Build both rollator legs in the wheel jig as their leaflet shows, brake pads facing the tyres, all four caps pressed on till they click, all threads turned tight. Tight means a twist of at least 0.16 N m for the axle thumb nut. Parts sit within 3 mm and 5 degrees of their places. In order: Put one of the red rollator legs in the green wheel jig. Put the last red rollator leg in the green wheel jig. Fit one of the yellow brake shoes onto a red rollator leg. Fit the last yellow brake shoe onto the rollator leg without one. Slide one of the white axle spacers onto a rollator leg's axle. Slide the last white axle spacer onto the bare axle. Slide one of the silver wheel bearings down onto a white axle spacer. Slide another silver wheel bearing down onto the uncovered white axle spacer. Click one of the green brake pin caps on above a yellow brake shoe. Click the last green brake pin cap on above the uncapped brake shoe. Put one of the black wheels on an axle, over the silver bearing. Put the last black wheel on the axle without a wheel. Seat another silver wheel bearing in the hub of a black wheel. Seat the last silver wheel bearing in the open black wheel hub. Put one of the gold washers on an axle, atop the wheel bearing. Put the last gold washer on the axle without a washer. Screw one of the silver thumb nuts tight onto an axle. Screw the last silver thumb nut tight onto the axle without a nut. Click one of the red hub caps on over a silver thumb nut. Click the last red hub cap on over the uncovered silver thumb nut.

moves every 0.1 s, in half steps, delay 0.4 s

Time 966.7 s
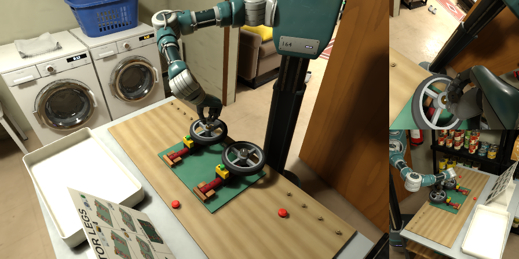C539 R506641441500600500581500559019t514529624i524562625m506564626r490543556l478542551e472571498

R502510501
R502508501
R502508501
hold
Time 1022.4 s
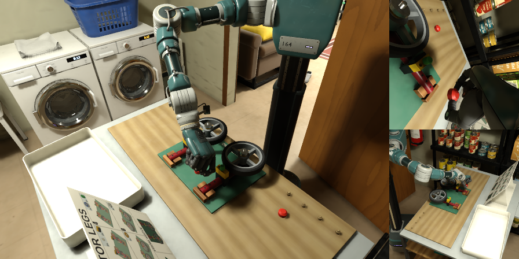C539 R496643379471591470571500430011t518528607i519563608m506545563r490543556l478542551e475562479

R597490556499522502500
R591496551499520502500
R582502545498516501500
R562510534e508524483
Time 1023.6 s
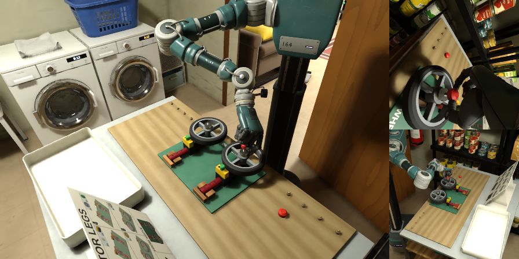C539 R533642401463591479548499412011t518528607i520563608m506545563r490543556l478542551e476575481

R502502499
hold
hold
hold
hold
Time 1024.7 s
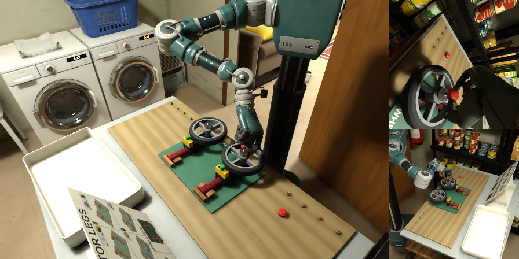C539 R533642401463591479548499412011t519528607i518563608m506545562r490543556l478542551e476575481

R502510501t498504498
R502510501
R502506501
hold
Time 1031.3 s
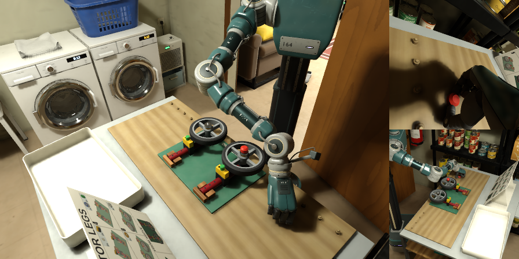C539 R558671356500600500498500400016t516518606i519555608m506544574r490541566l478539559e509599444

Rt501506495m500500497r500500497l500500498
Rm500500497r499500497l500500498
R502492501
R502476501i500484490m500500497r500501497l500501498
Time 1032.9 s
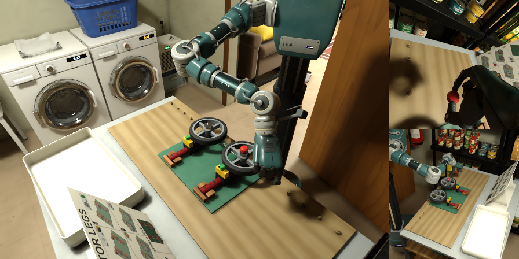C539 R548645371500600499498499400012t516526608i520560610m507545563r490542556l478541551e489584458

R445486592e466476614
R446490594e474474620
R446494594
R447498592t502505496r499501499
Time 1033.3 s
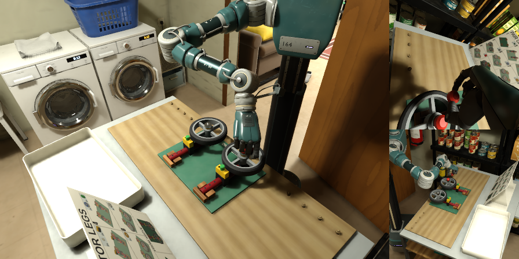C539 R535637393500600500498500400012t516526608i520560610m507545563r490542556l478542551e478579477

R447502592
R447508592
R449514585
R457520575
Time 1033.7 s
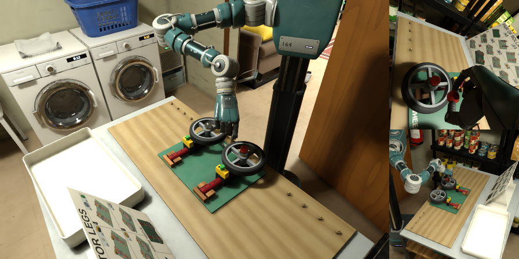C539 R524634410500600500498500400012t516526608i520560610m507545563r490542556l478542551e472574502

R470524554
R485530529
R495526512
hold
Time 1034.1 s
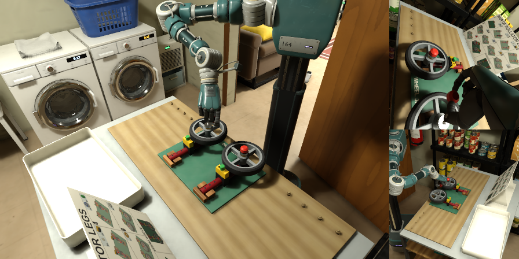C539 R510636432499600500498500400012t518525608i520560610m507545563r490543556l478542551e475568528

R501502502500500500500
R502498501
hold
R504500499
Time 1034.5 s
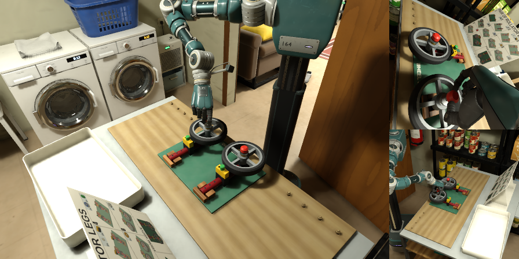C539 R506641439500600500498500400012t518525608i520560610m507545563r490543556l478542551e477566536

R504506499
R504510499
R504510501
R504510501
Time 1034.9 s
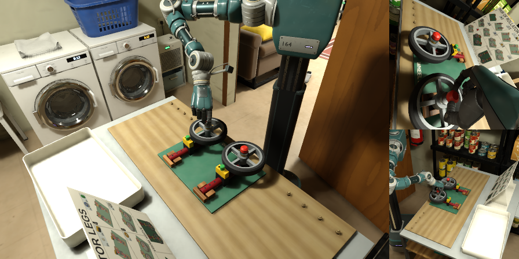C539 R506642440500600500498500400012t518525608i520560610m507545563r490543556l478542551e477566537

R502510501
R502510501
R502510501
R502508501
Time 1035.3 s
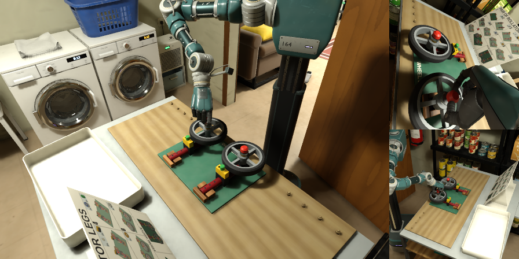C539 R506643439500600500498500400012t518525608i520560610m507545563r490543556l478542551e477567536

hold
hold
hold
R502506501
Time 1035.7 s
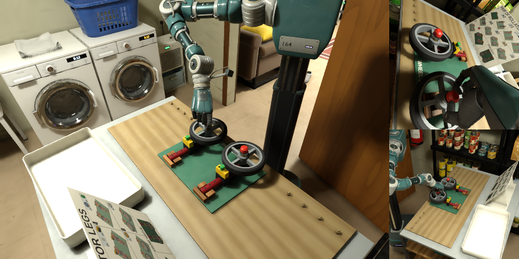C539 R506646439500600500498500400012t518525608i520560609m507545563r490543556l478542551e477568535

R502508501
R502510501
R502512501
R502514501
R502514501
hold
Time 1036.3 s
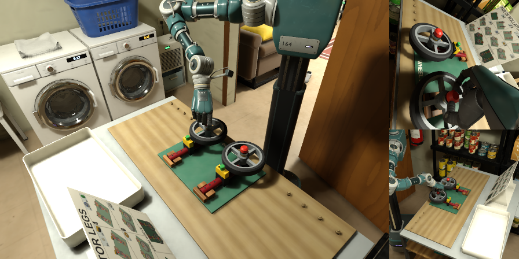C539 R506646439500600500498500400012t518525608i520560609m507545563r490543556l478542551e477568535

hold
R502512501t500503498i500492496
R502510501t500500501i500499500
R502508501t500499500i500501500
R502504501t500498500i501501500
R502490501t500497500i500502500
R502474501t499496500i500503500
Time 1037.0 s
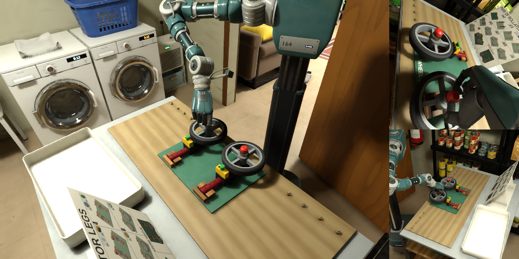C539 R506646439500600500498500400013t518525607i520560609m507545563r490543556l478542551e477568535

R502452501t497492500i498513499m500499504r500499504l500499503
R501436504500502500500t497488505i497516499m500499506r500499503
R491422511500506500500t498489510i496517505r500498507l501498506
R479416521500510500500t500493507m500500506r500499504
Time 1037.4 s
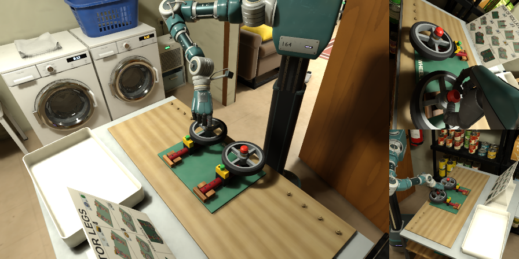C539 R506646439500600500498500400015t518523607i520562609m507545563r490543556l478542551e477568535

R464420533500512500500t499499502i498504504m500500505l500500503
R450432543500514500500t499502497m500500505r500500502l500500502
R438450551500514500500t500502497r500500502e545484572
R434466554500514500500
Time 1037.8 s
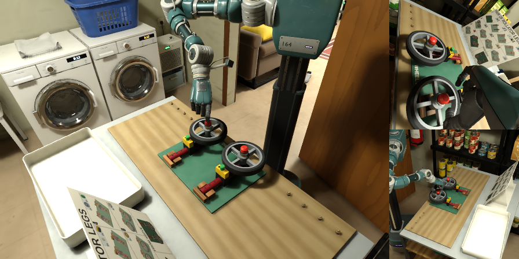C539 R504634440500600500496500400034t515512612i517578609m507544568r490541559l478540554e479564540

R439484550500510500500r500500502l501500501
R447496546500508500500
R462508534
R475514522r500499501
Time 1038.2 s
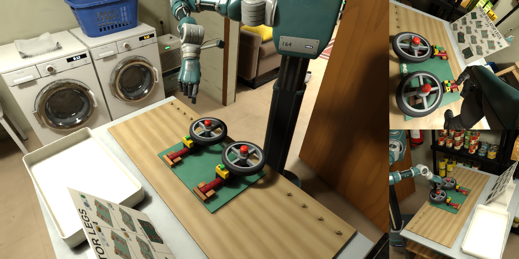C539 R494619449500600500486500401037t515511613i515582613m507544574r490541563l478540558e487559554

R488510510
R499504502502502499500
hold
hold
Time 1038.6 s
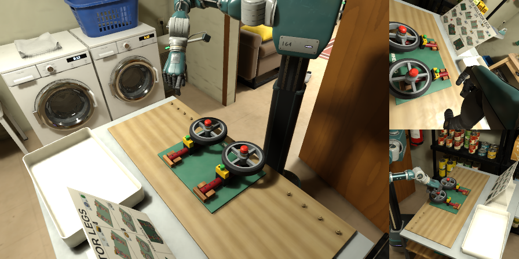C539 R482618458500600500480500402036t515512613i515582613m507544574r490541565l479539559e494557563

hold
hold
hold
hold
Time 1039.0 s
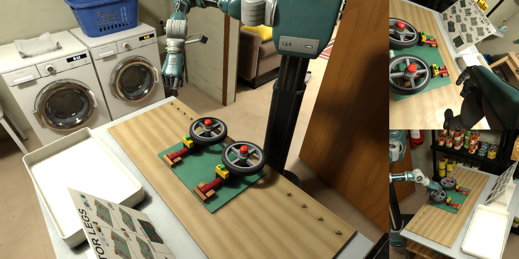C539 R480619460501600501480501402036t515512612i515582613m507544574r490540566l479539559e495556564

hold
hold
hold
hold
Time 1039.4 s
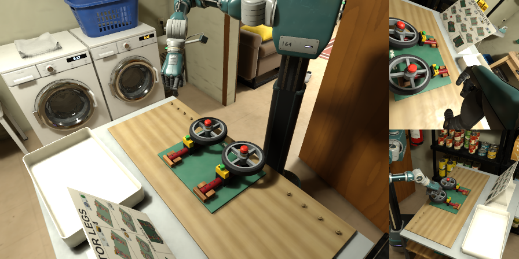C539 R480619460500600501480501402036t515512612i515582613m507544574r490540566l479539559e495556564

hold
hold
hold
hold
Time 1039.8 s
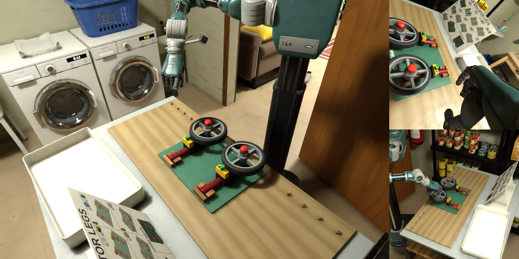C539 R480619460500600501480501402036t515512612i515582613m507544574r490540566l479539559e495556564

done
